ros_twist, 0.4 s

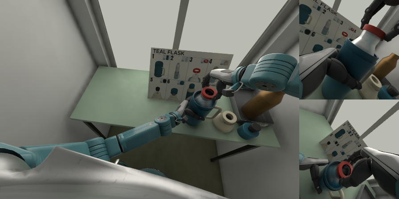R 497 -143 247, 0 0 -100, 89 46 0, 54, tips 15 11 124, 24 80 125, 7 79 126. L 485 -148 110, 22 -93 -31, -97 -23 0, 96, tips 16 -1 126, 22 -116 115, 5 -115 122. Camera 133 18 642, 55 14 -83, 25 -97 0

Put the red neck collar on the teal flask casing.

right_twist: {linear: {x: -0.001, y: -0.002, z: 0.015}, angular: {x: 0.00, y: 0.00, z: -0.05}}
right_gripper: {position: 0.062}
right_thumb: {thumb_x: -0.001, thumb_y: -0.017, thumb_z: 0.000}
right_index: {index_x: 0.000, index_y: 0.016, index_z: 0.000}
right_middle: {middle_x: 0.000, middle_y: 0.017, middle_z: 0.000}
left_twist: {linear: {x: 0.000, y: 0.000, z: 0.000}, angular: {x: 0.00, y: 0.00, z: 0.00}}
left_gripper: {position: 0.084}
left_thumb: {thumb_x: 0.000, thumb_y: 0.000, thumb_z: 0.000}
left_index: {index_x: -0.002, index_y: -0.003, index_z: -0.002}
left_middle: {middle_x: -0.001, middle_y: 0.002, middle_z: 0.001}
